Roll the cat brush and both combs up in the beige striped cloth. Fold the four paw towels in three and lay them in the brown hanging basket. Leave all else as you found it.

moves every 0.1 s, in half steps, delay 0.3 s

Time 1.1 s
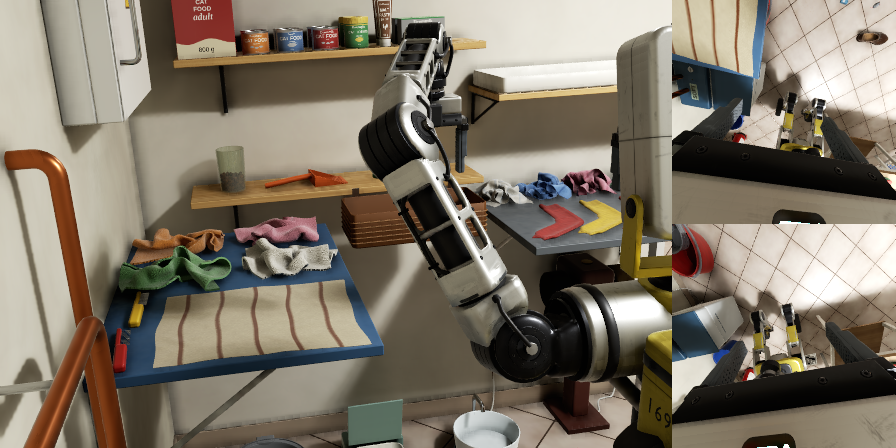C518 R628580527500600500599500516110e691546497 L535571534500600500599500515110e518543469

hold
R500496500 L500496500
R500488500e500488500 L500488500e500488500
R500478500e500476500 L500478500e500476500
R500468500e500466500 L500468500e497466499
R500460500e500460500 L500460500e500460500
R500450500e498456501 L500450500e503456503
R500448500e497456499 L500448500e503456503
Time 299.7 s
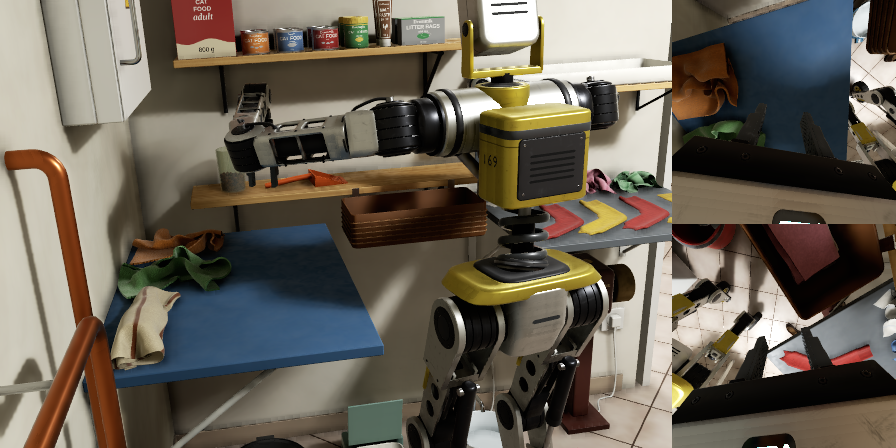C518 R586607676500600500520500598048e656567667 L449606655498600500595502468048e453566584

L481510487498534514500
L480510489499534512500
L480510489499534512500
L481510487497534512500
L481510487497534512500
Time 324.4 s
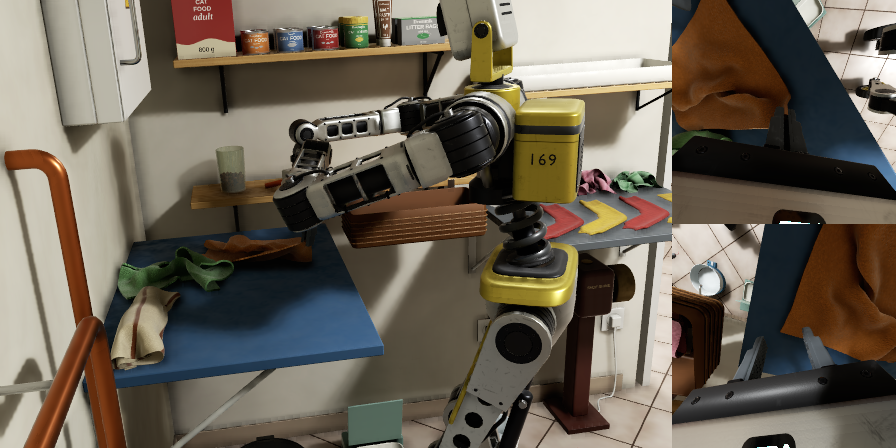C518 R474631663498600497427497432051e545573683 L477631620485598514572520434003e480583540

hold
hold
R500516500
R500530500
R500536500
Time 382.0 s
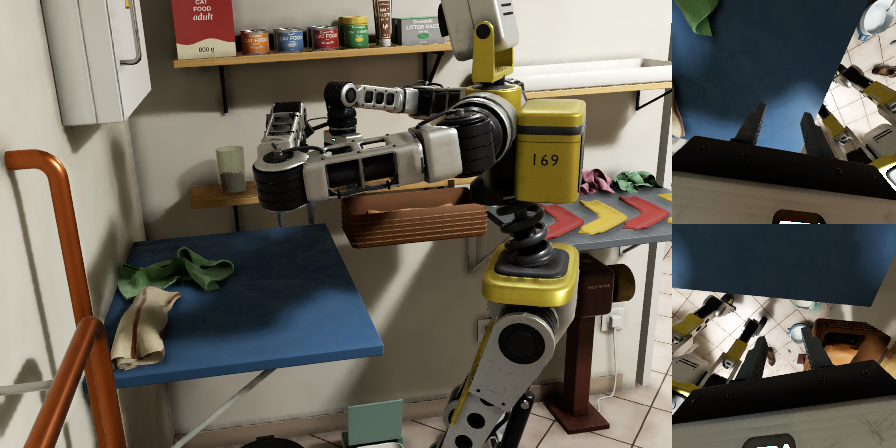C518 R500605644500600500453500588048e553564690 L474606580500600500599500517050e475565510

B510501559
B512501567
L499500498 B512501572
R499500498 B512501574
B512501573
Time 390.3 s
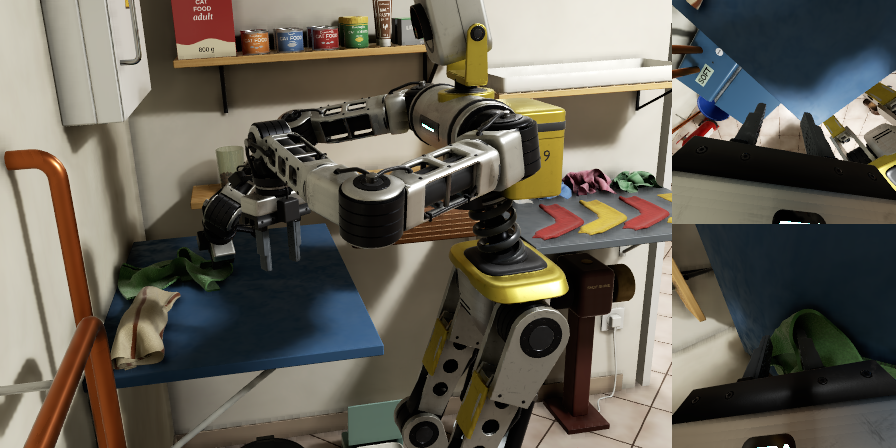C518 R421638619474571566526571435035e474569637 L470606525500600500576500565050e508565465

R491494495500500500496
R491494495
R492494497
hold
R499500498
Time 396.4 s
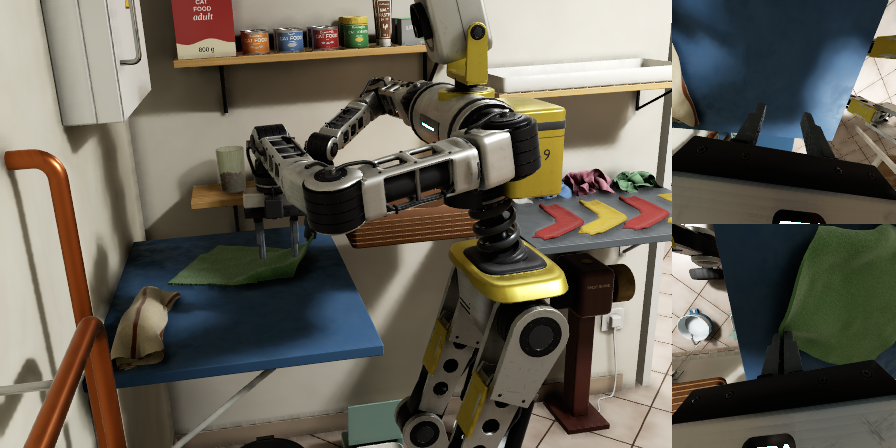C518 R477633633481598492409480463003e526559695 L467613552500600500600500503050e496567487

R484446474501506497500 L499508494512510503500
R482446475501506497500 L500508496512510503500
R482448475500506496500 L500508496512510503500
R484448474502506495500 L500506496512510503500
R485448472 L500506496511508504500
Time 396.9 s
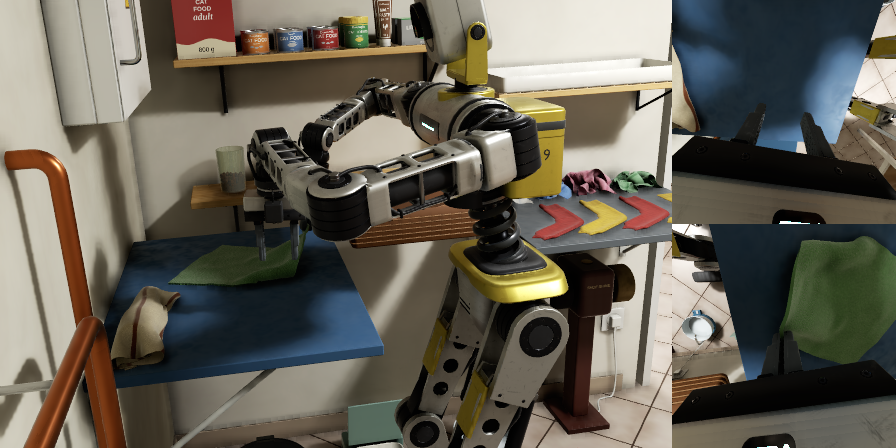C518 R475625629482598493408481466003e522560693 L467614551498600506600502499050e498569483

R485450472501504497500e456488480 L500506496511508504500
R487452471501504497500e458486479 L501506497510508502500
R486452469501504497500 L501506497510508502500
R486452469501504497500 L501504497510508502500
R486452469501506497500 L500504496508508503500
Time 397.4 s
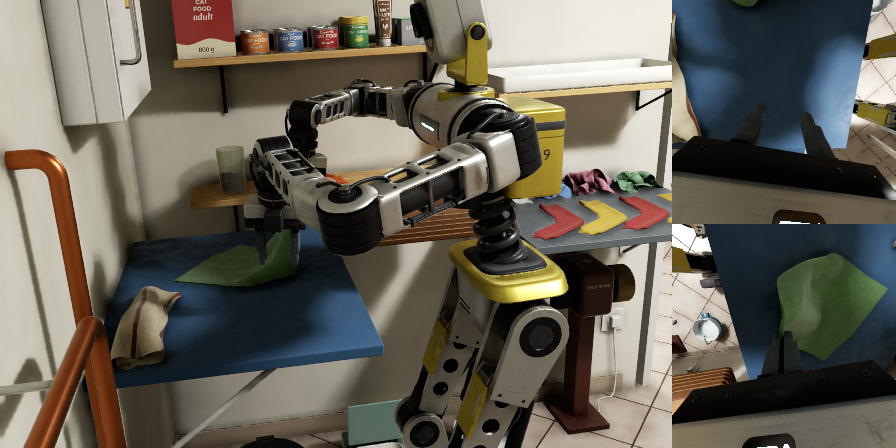C518 R470611622485599495406484470003e511559689 L467615550495598517599506490050e501572477

R486450469 L498506496508508503500
R486452469501504497500 L500506496510508502500
R488452462500504496500 L501506497512508503500
R489454455500504496500 L500506496512508503500
R490454452501504497500 L500506496512510503500
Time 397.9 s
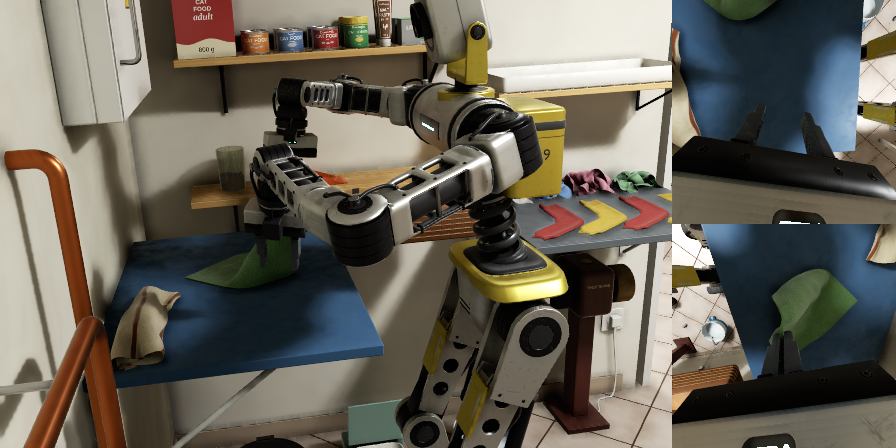C518 R467596613487599496405487473003e498555680 L467617549495596526598510483050e505575472

R491454454501506497500 L500506496512510503500
R491454454501506497500e466464454 L502506495512510503500
R491458456501504497500e475454459 L502506495511508504500
R494474472e487470475 L501504497506506504500
Re497490493
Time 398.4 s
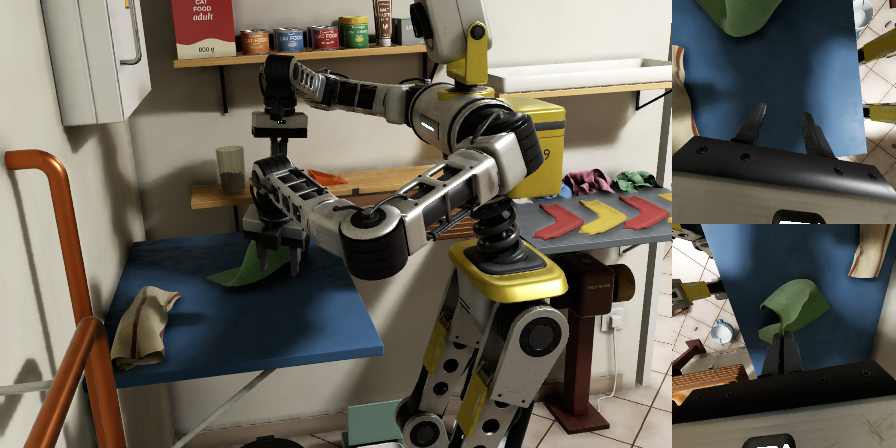C518 R464585602490599498403490477003e488551670 L467618548495593537596515477050e509578468

R500500500
hold
hold
hold
hold
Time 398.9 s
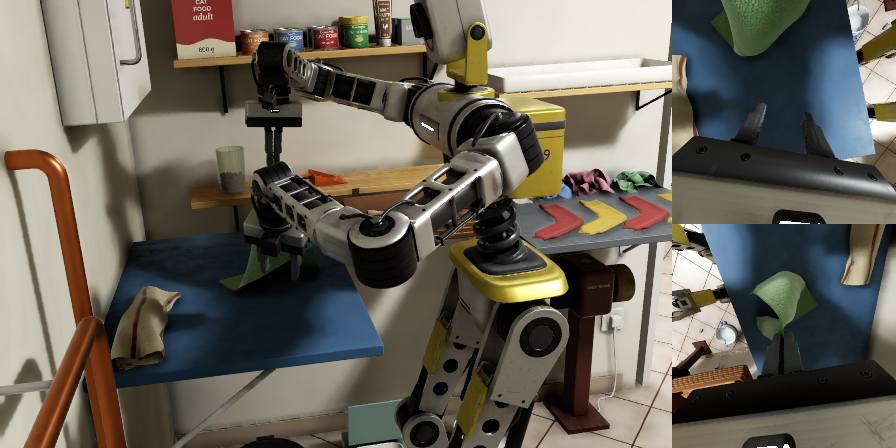C518 R463579596491600498403491479003e485544664 L467619548494591542595518473050e511580466

hold
hold
hold
hold
hold
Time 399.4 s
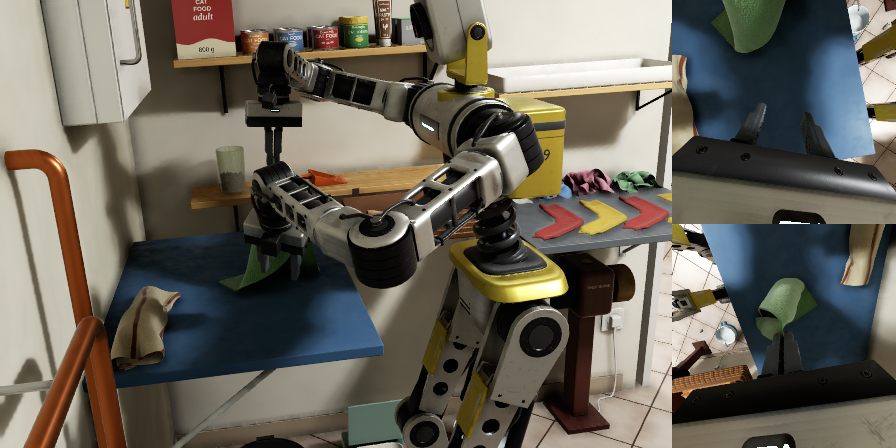C518 R463579596491600498403491479003e485544664 L467619548494591542595518473050e511579466

hold
hold
hold
hold
hold
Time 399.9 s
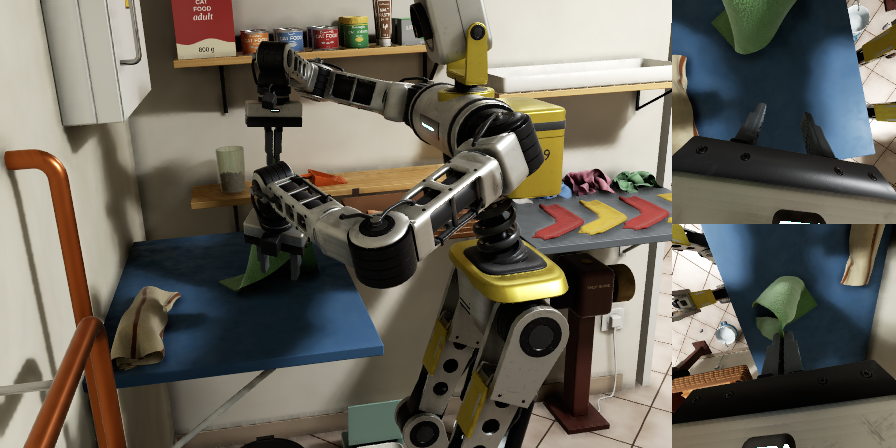C518 R463579596491600498403491479003e485544664 L467619548494591542595518473050e511579466

hold
hold
hold
hold
hold
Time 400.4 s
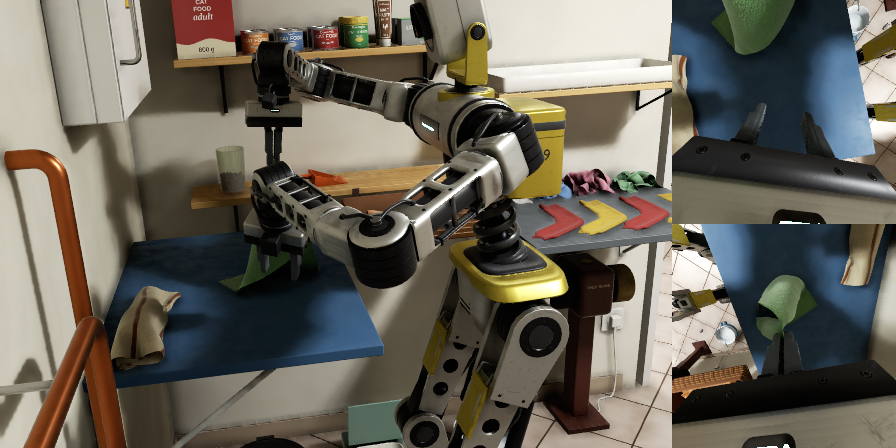C518 R463579596491600498403491479003e485544664 L467619548494591542595518473050e511579466

hold
hold
hold
hold
hold
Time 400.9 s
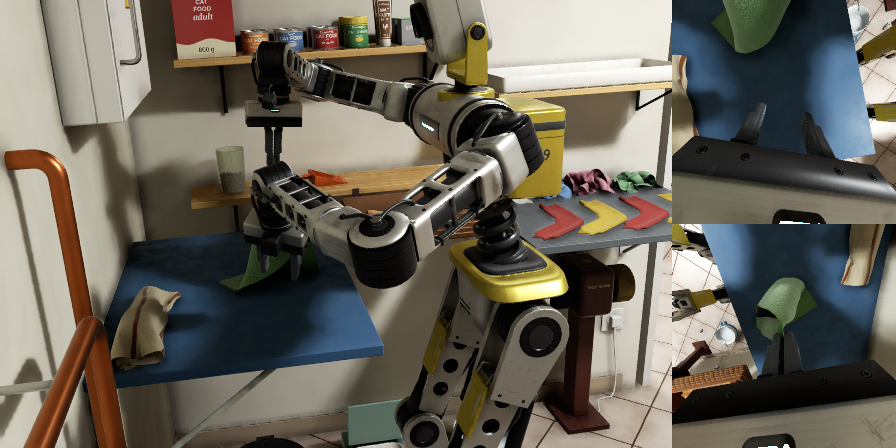C518 R463579596491600498403491479003e485544664 L467619548494591542595518473050e511579466

hold
hold
hold
hold
hold
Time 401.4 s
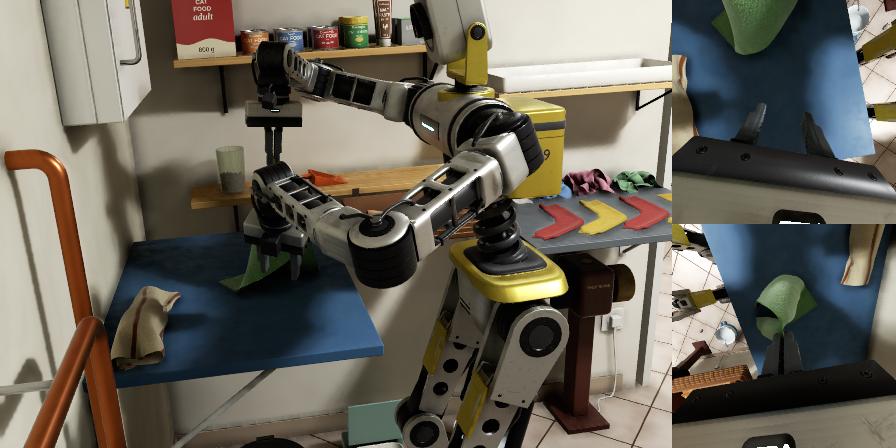C518 R463579596491600498403491479003e485544664 L467619548494591542595518473050e511579466

hold
hold
hold
hold
hold
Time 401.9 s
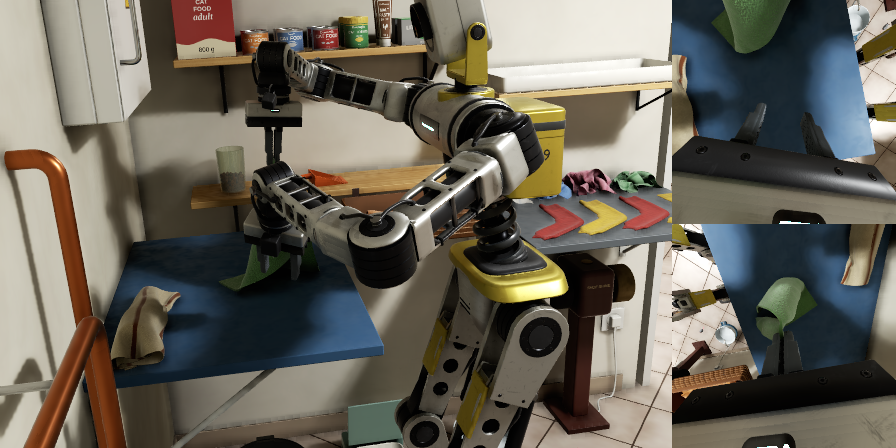C518 R463579596491600498403491479003e485544664 L467619548494591542595518473050e511579466

hold
hold
hold
hold
hold
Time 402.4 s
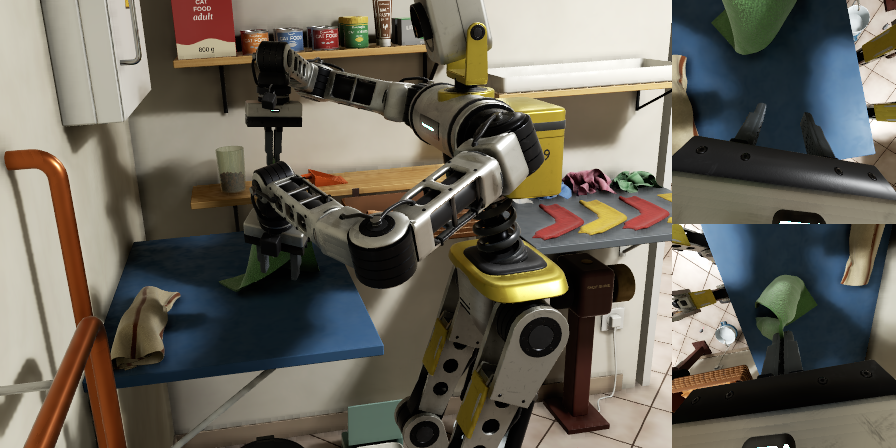C518 R463579596491600498403491479003e485544664 L467619548494591542595518473050e511579466

hold
hold
hold
hold
hold
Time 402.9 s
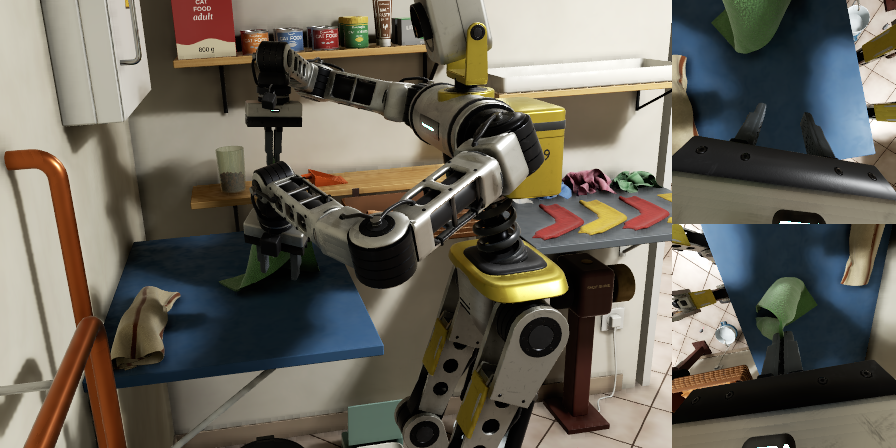C518 R463579596491600498403491479003e485544664 L467619548494591542595518473050e511579466

hold
hold
hold
hold
hold
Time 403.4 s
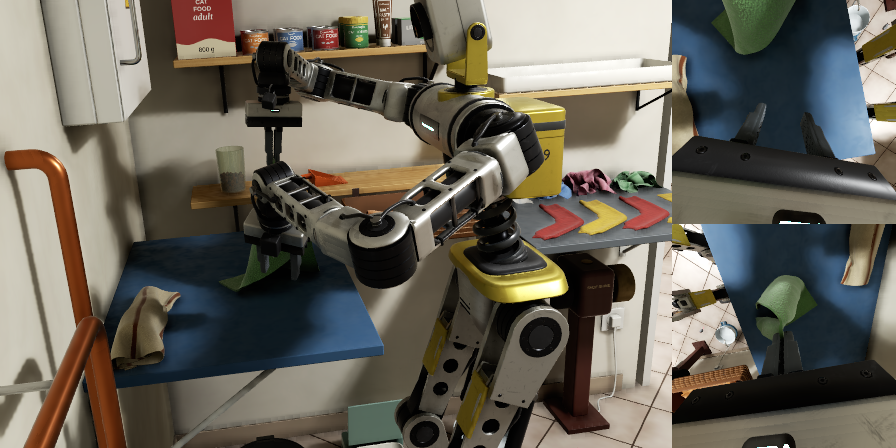C518 R463579596491600498403491479003e485544664 L467619548494591542595518473050e511579466

hold
R501506482 L503500483
R501510462498500501500 L505500467e519488474
R501512452 L506500458502500499500e523490472
R500514454 L503500462
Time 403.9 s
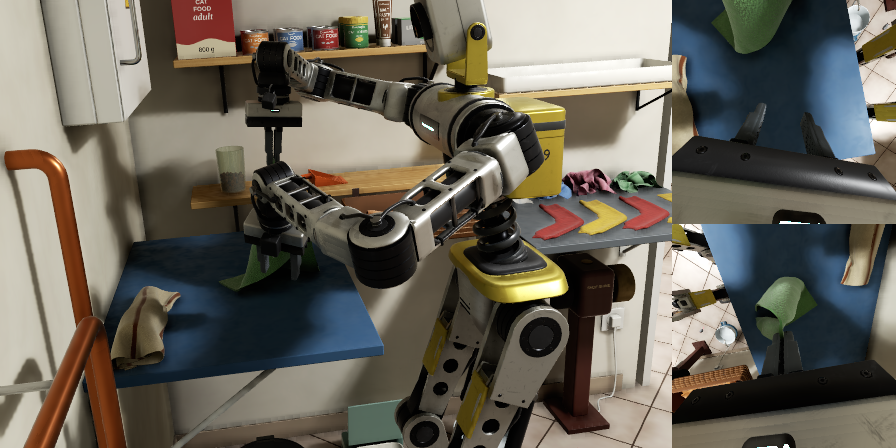C518 R463579595491600498403491479003e484544663 L467619548494591542595518473050e512579465

R498524475499498503500 L503502477
R496534495 L501500493
R497538508
R498540510
R498534516499498503500 L500500504
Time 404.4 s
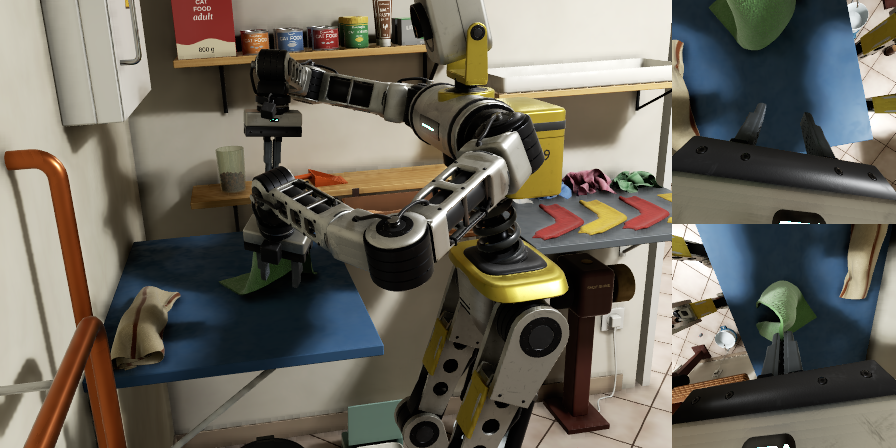C518 R463583586490599498403490478003e480545656 L468619539494590542595518473050e517578460

R500530529 L498500510
R498528536499500503500 L499500512
R498528536 L499500512
R500526535501498502500 L499500512
R500526535e524508535 L499500512
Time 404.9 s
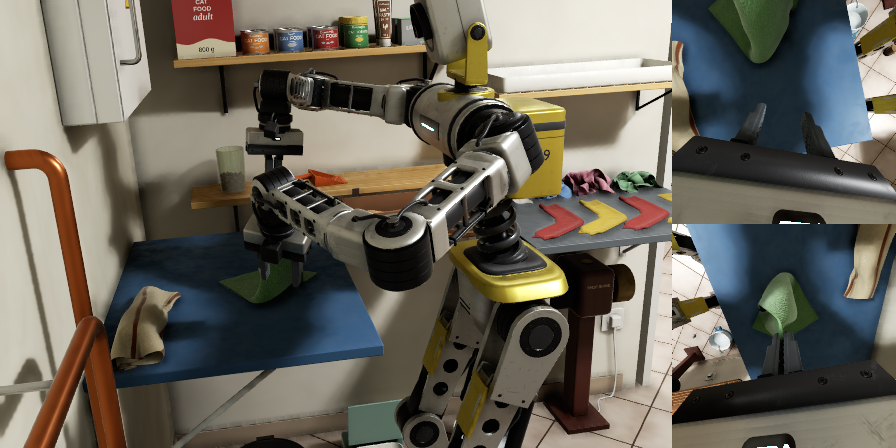C518 R462592590489599497403488477003e482551661 L468619540495590542595518473050e516578461

R500528535499498503500e526508534 L499500512
R497528534e527508532 L499500512
R498528536 L499500512
R497526534501500502500 L499500512
R499524533499498503500 L499496513
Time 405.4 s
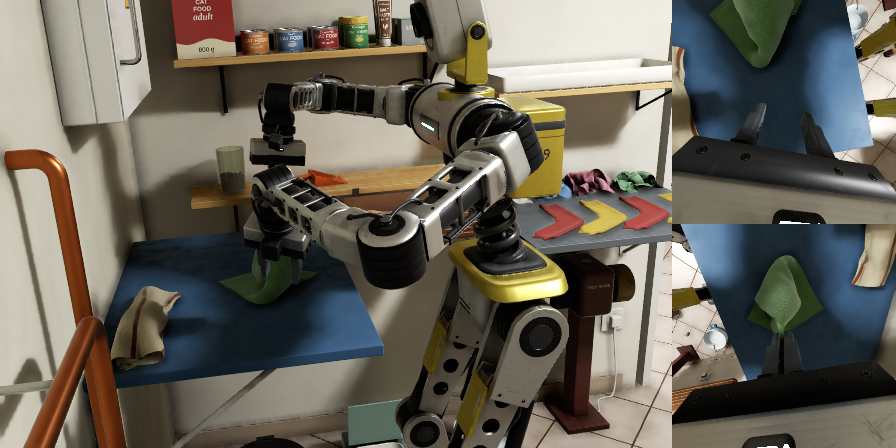C518 R462600599487599496404486476003e488554670 L468619543494591542595518473050e514578463

R499528533499498503500 L504500514
R499528533 L506498515
R498528531501498502500 L506498515
R498528531 L506498515
R498526531499500503500 L505498515
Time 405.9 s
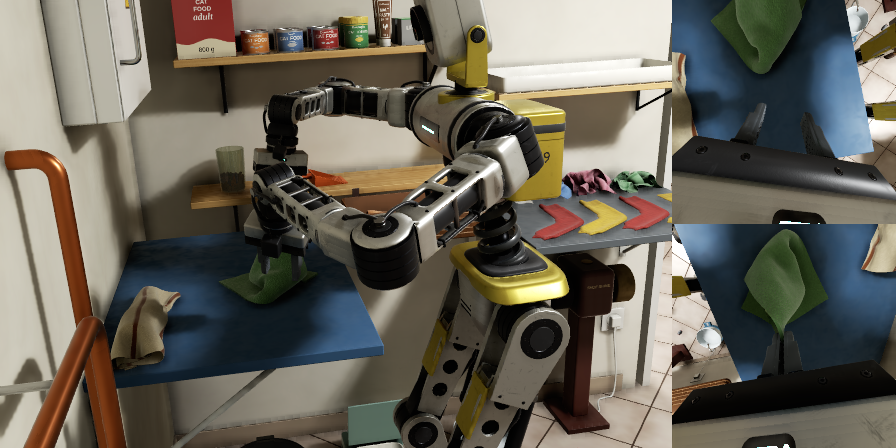C518 R461608609485599496404484475003e496557678 L468619547494591542595518473050e512579465

R499528533499500503500 L504498514
R497528534499498503500 L506498513
R497528532 L506498515
R498526531 L505498515
R499530533501500502500 L506496519
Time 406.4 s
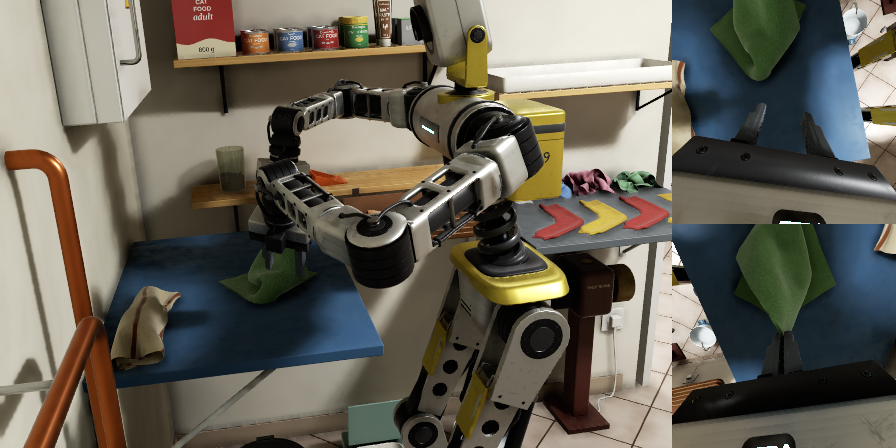C518 R461615617483598495405483474003e503560684 L469619551494591542595518473050e510580467

R500532535500498504500 L510496522e490492513
R500534535 L509496525
R500534535499498503500 L509496525
R498536536 L508498523
R498532531499498503500 L508496523
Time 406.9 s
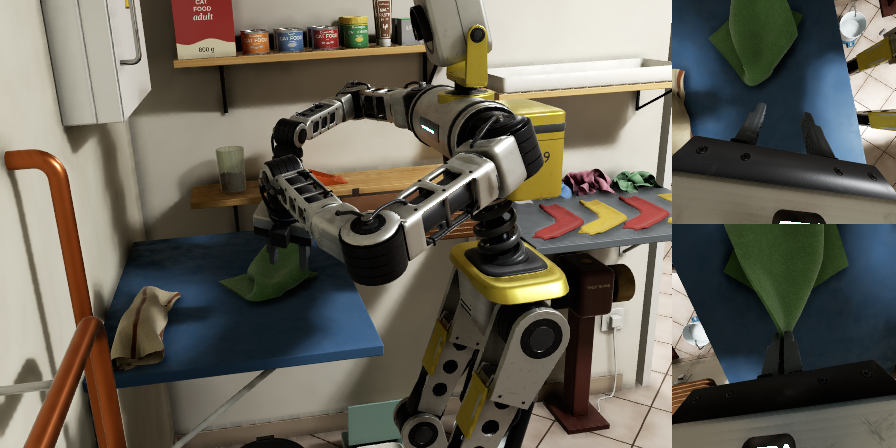C518 R461623626482598495406481472003e511561689 L471618555495591542595518473050e508579469

R500518520 L505496515
R501506506
R500500500
hold
hold
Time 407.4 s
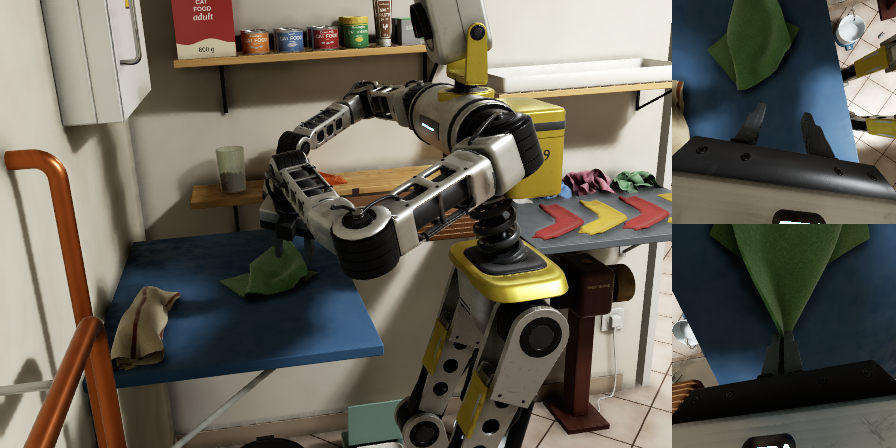C518 R460631635480598493407479471003e517561691 L473617561494591542595518473050e506579473

hold
R500476485 L499496487507496497500
R498454470497502503500 L497492477517492495500
R497444464495502504500 L496490471522490495500
R499446463495502504500 L497490473522490495500
R500446465497502503500 L495488474520490496500
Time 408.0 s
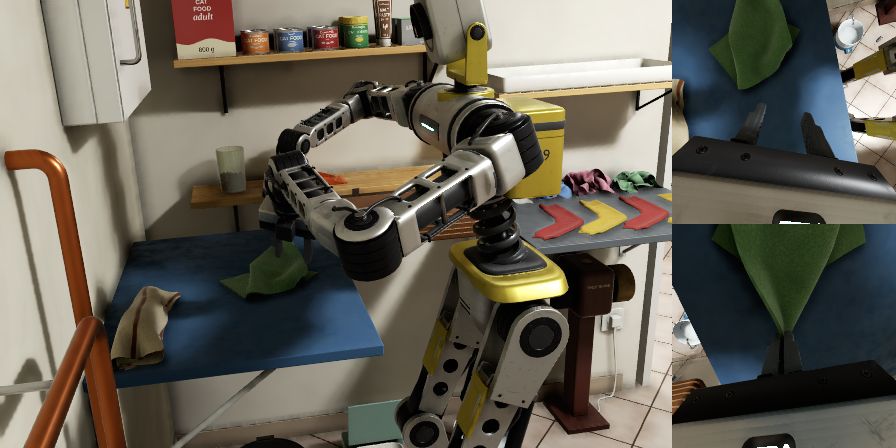C518 R460628632479598493407478471003e517561691 L473616560495589545595518476050e507579472

R497444464497500503500 L494490472520488496500
R497444464497500503500 L494490472522490495500
R499446463495502504500 L495488474522490495500
R499444463496502506500 L495490478518490496500
R498442461494502507500 L496492482515492495500
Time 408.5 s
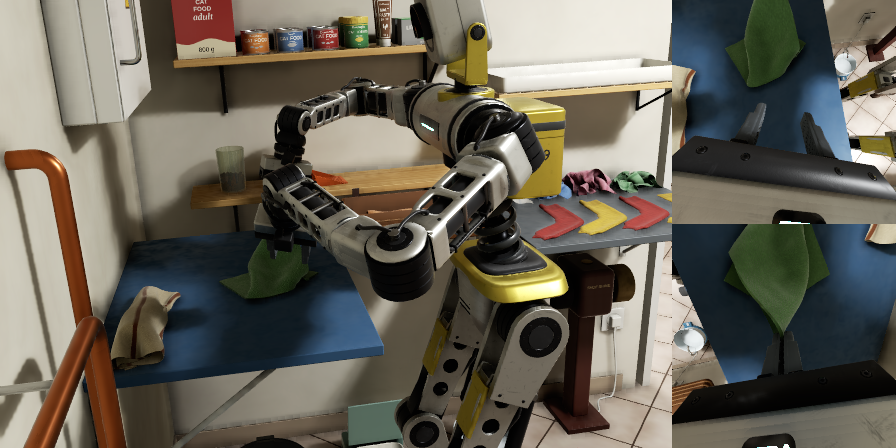C518 R460613623476597490407474473003e513559689 L472613552493579562598517489050e517583462

R497440458494502507500e472480482 L496494482515494495500
R498440457494502507500e469480479 L496492482514494496500
R498440457494502507500e468482477 L498494481514492496500
R497442460493502505500e470480476 L496494482514492496500
R497442458493502505500e468476472 L496492482514494496500
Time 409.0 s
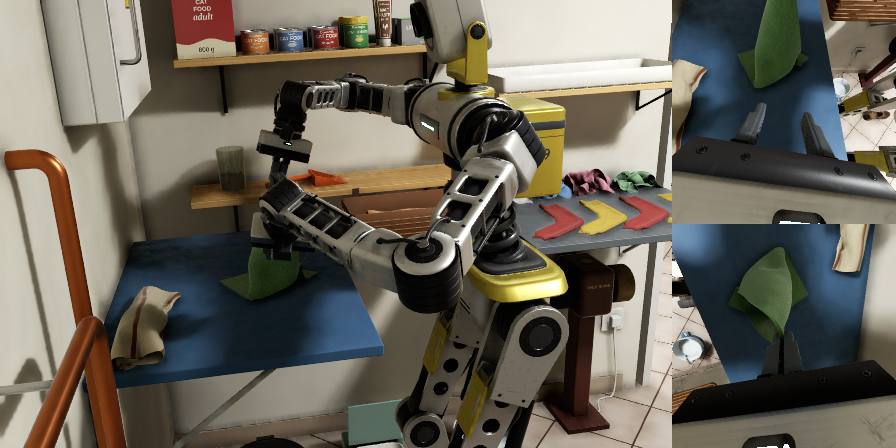C518 R459597612470594487408468477003e506556686 L471611546491568573599514499050e525585456

R498440457494502507500e468478472 L496492480515494495500
R497440460494502507500e472472471 L497492479516492497500
R497440460494502507500e472474471 L498492481514492498500
R497438458494502507500e472470466 L497492484514494496500
R497436458492502508500 L495494483514494496500
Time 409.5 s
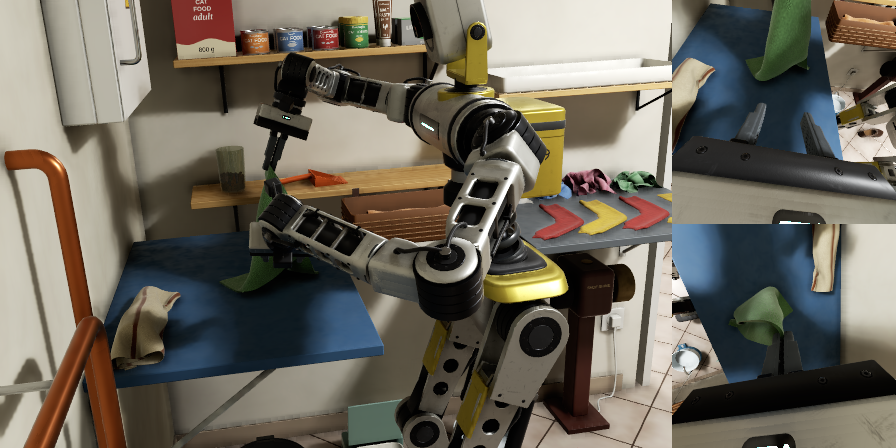C518 R459581601464592482410461480003e497550679 L470609541489558581599510507050e532586453

R497434458492502508500 L496494482514492496500
R497434460492502508500 L497492484512492497500
R496434460493502510500 L498494486512494497500
R495434459493502510500 L497494484514494496500
R495434459492502508500 L497494484514494496500
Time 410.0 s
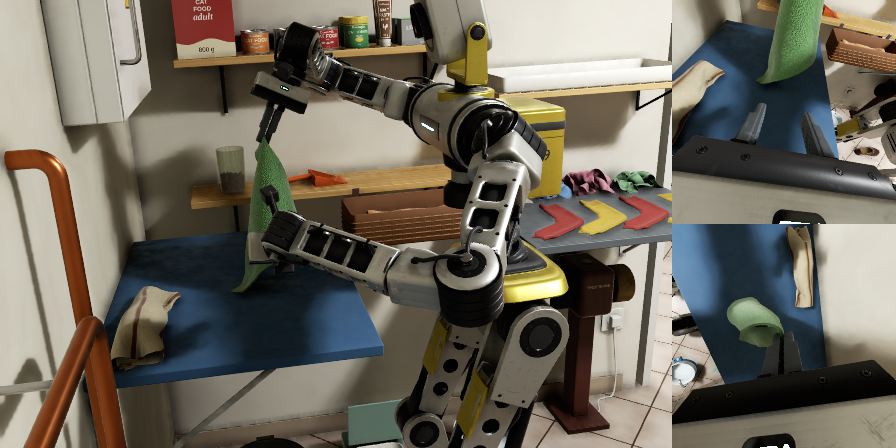C518 R458564589458588477412454485003e490542670 L469607536484547587599505515050e538587451

R496438462492502508500 L497492484512494497500
R498462477 L498496490508496499500
R500486491
hold
hold
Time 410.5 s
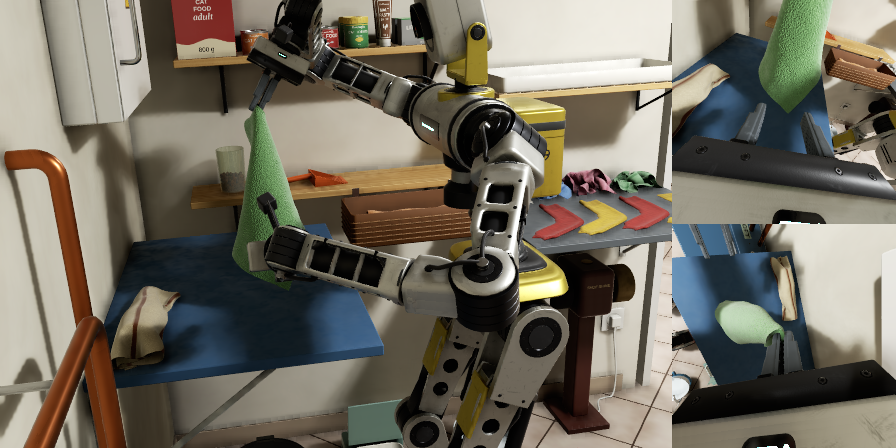C518 R457547579452583473416447489003e485533660 L468605532481538590598500521050e543588449

hold
hold
hold
L501500502
hold
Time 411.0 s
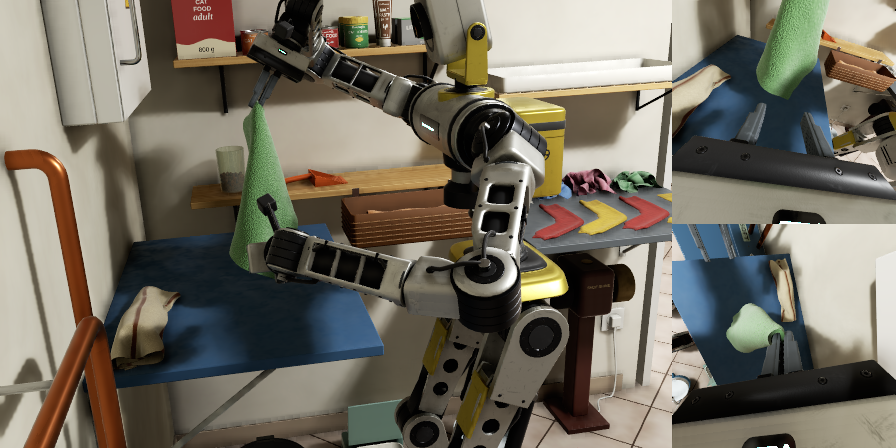C518 R457546579451583473416447489003e485532659 L468605532480537591598500521050e543589449

hold
hold
hold
hold
hold
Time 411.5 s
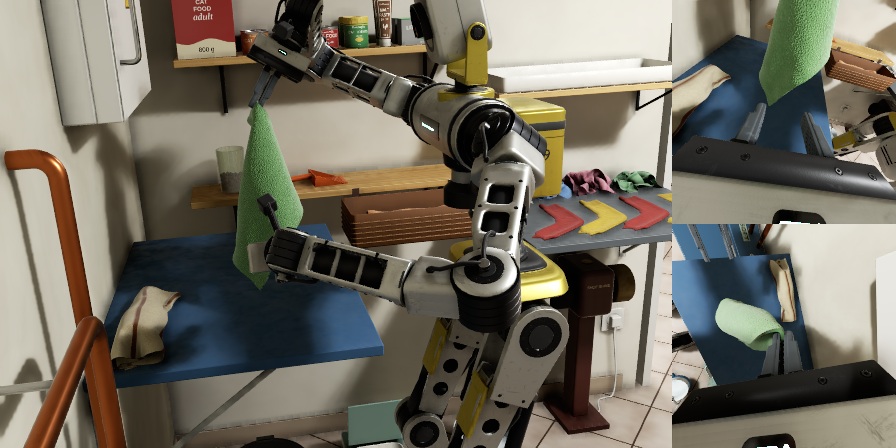C518 R457546579451583473416447489003e485532659 L468605532480537591598500521050e543589449

hold
hold
hold
hold
hold
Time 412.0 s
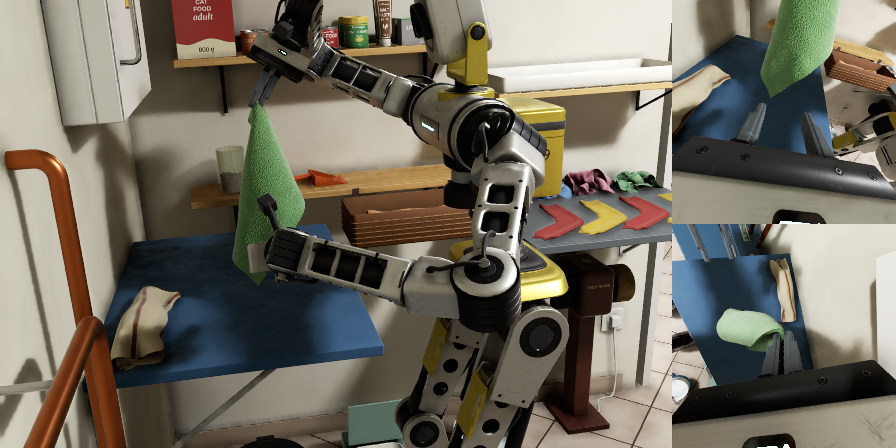C518 R457546579451583473416447489003e485532659 L468605532480537591598500521050e543589449

hold
hold
hold
hold
hold
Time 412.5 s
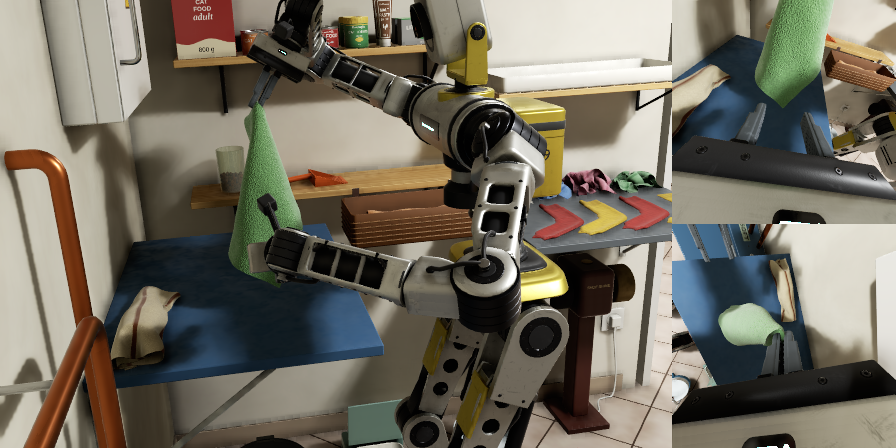C518 R457546579451583473416447489003e485532659 L468605532480537591598500521050e543589449

hold
hold
hold
hold
hold
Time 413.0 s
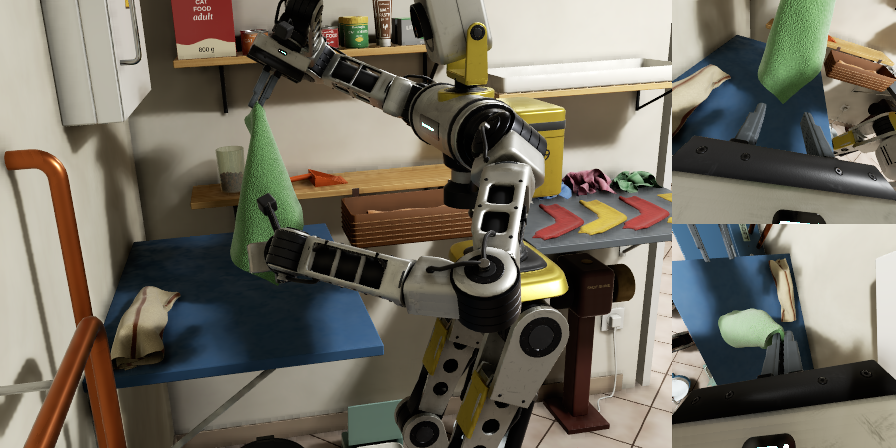C518 R457546579451583473416447489003e485532659 L468605532480537591598500521050e543589449

hold
hold
hold
hold
hold
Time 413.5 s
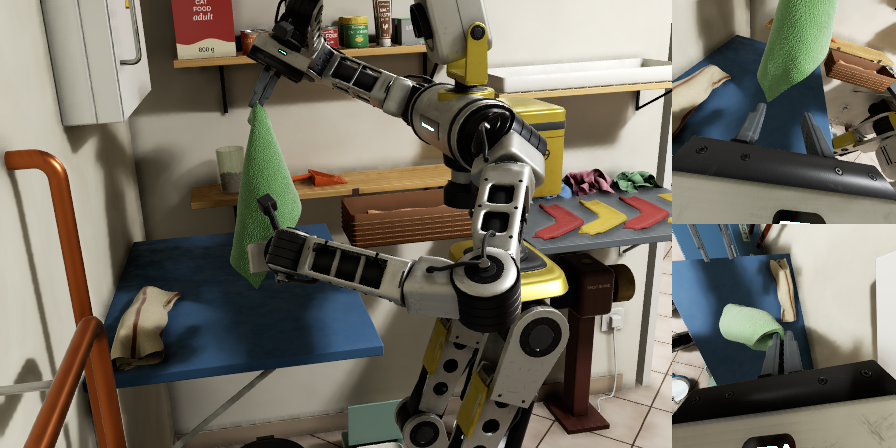C518 R457546579451583473416447489003e485532659 L468605532480537591598500521050e543589449

hold
hold
hold
hold
hold
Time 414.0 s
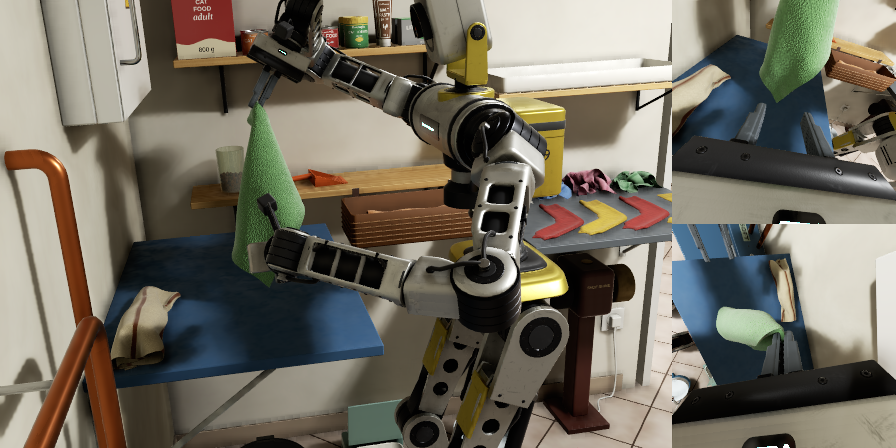C518 R457546579451583473416447489003e485532659 L468605532480537591598500521050e543589449

hold
hold
hold
hold
hold
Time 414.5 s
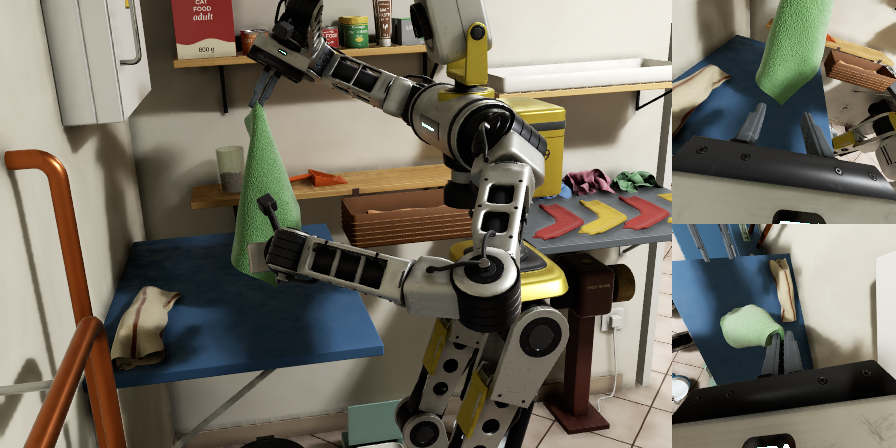C518 R457546579451583473416447489003e485532659 L468605532480537591598500521050e543589449

hold
hold
hold
hold
hold
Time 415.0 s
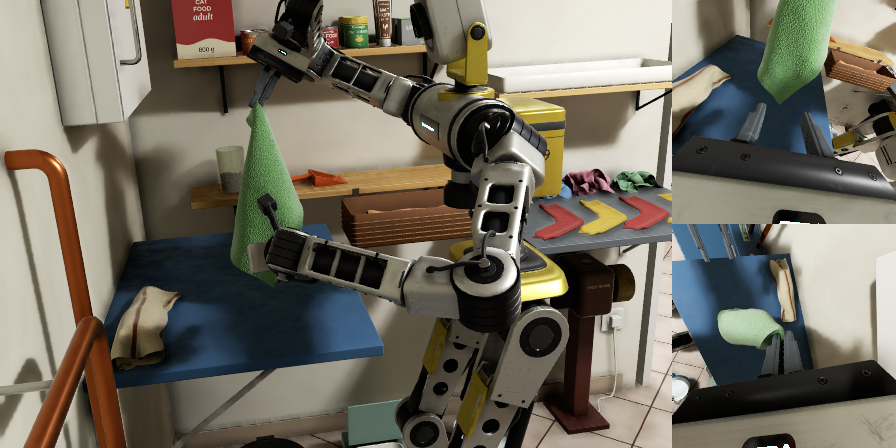C518 R457546579451583473416447489003e485532659 L468605532480537591598500521050e543589449

hold
hold
hold
hold
hold
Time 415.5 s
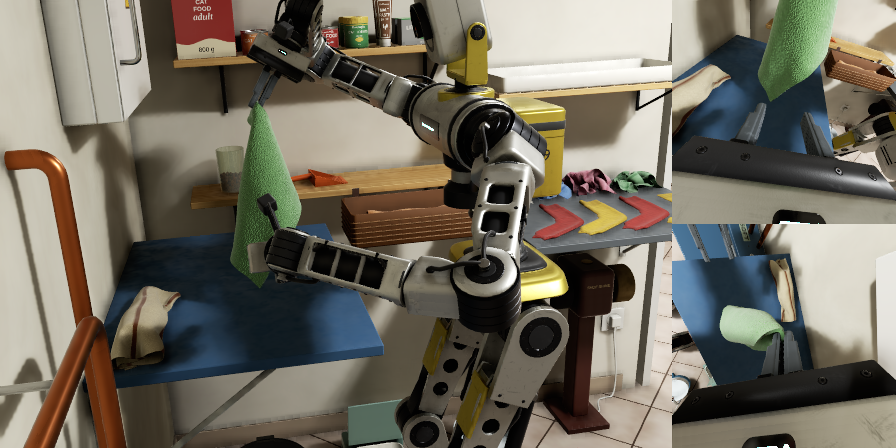C518 R457546579451583473416447489003e485532659 L468605532480537591598500521050e543589449

hold
hold
hold
hold
hold
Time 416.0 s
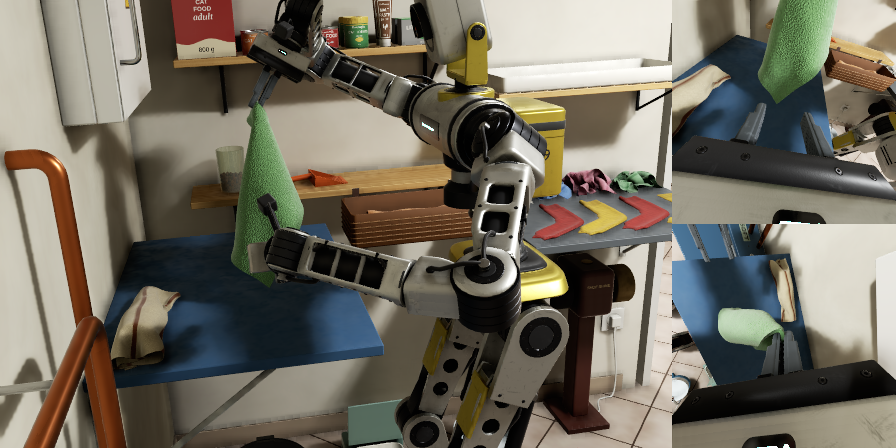C518 R457546579451583473416447489003e485532659 L468605532480537591598500521050e543589449

hold
hold
hold
hold
hold
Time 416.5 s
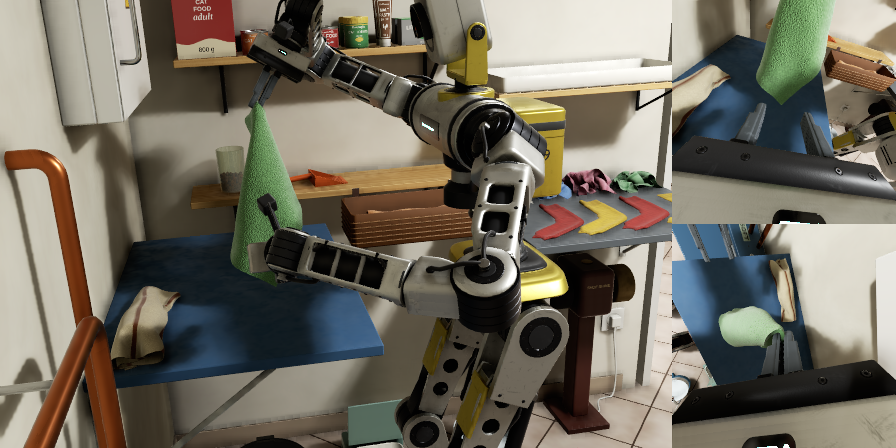C518 R457546579451583473416447489003e485532659 L468605532480537591598500521050e543589449

R498500501498504501500
R496500502494514496500
R496500500490526493500
R496500500489532490500e500486489
R496500500489534490500
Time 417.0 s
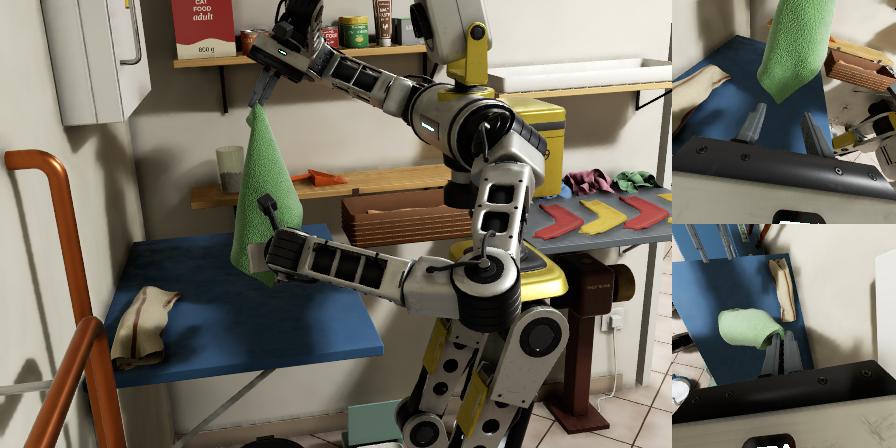C518 R457546579451583473415447492003e485532659 L468605532480537591598500521050e543589449

R494500501489534490500
R496500500489534490500
R496498500489534490500
R496498502489534490500
R496500500489534490500
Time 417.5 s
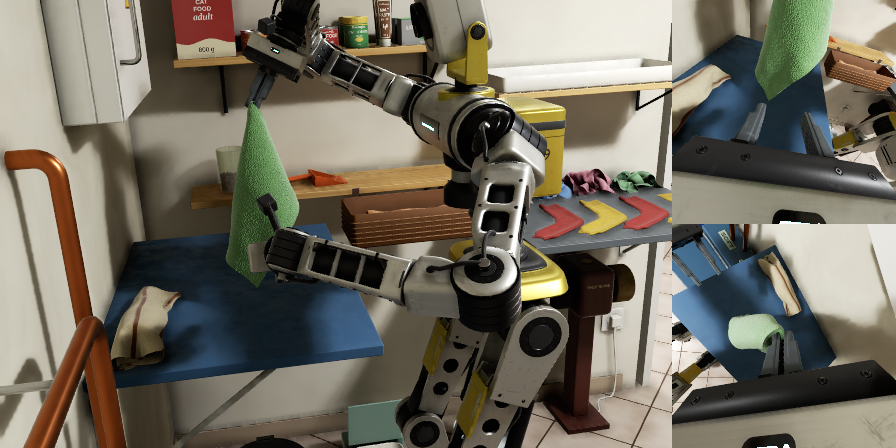C518 R456546579452585479413456523003e485530656 L468605532480537591598500521050e543589449

R496502500489534490500
R496500500489532490500
R496500500487532490500
R496500500487532490500
R496500502488532492500e503492497
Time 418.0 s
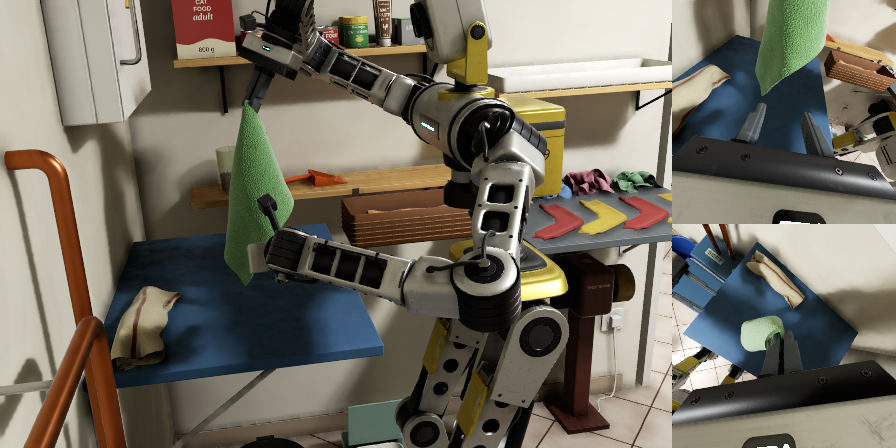C518 R455546579455588485422468553003e484528653 L468605532480537591598500521050e543589449

R496500502488532492500
R496500500486532493500
R496500500486532493500
R496500500486530493500
R496500500486530493500
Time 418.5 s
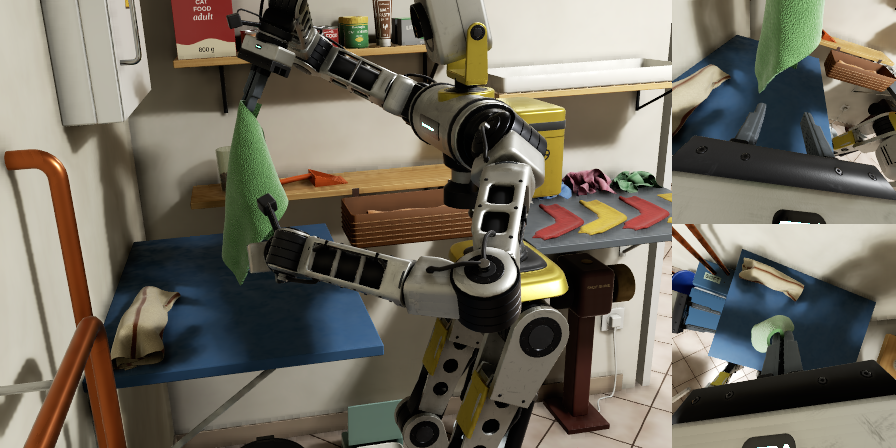C518 R454546579458590488439482578003e484527651 L468605532480537591598500521050e543589449

R496500500486532493500
R496500500488532492500
R496498500488530492500
R496498500487530495500
R494500501487532495500
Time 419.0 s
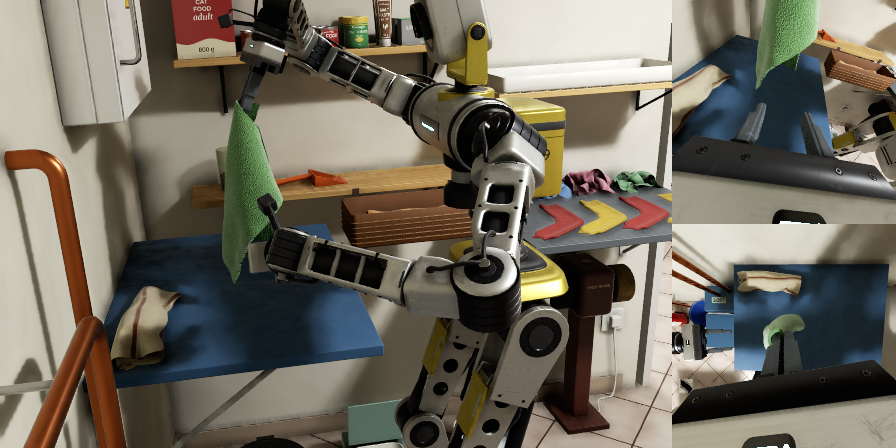C518 R452546579461591488464497593003e483527650 L468605532480537591598500521050e543589449

R494500501486532493500
R496500500487532495500e503494501
R496500502489532494500
R496500502489532494500
R496500500487532495500
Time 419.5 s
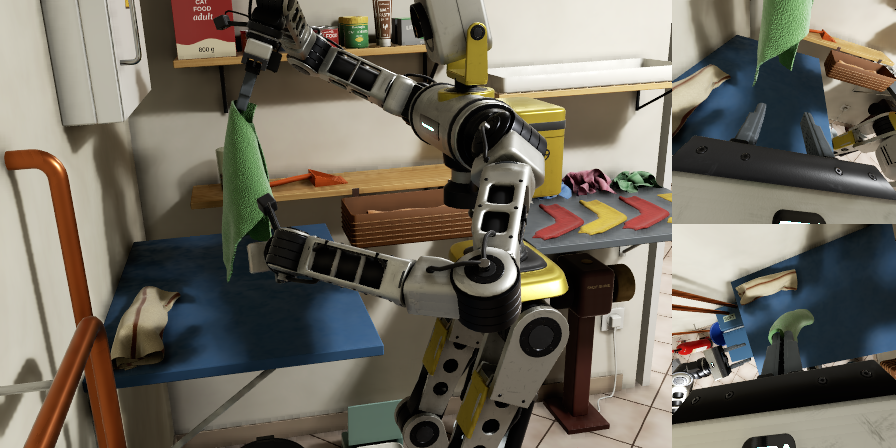C518 R451546579463592488493510599003e483527649 L468605532480537591598500521050e543589449

R496500500487532495500
R496500500489532494500
R496500500489532496500
R496500500488532497500
R496500500487532495500
